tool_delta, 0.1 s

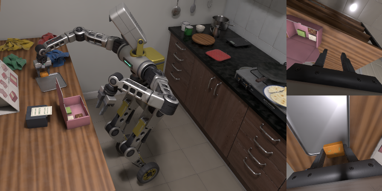R -629 1089 1610, -9 99 13, -83 0 -56, 56. L -155 935 1080, -39 92 -7, 48 14 -87, 44. Base. Camera 1141, 5 60 79, 100 -8 0

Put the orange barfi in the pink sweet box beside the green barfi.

R501500498500500500498 L500500500 B500500500
